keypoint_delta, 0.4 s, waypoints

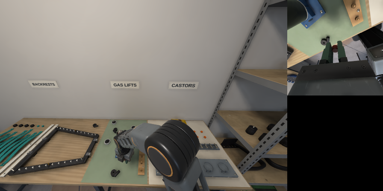R -109 629 322, 0 100 1, 92 1 -39, 16. Base. Camera 766, 0 49 87, 100 0 0

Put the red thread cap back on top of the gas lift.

R476394557516501492486501505 B500500500
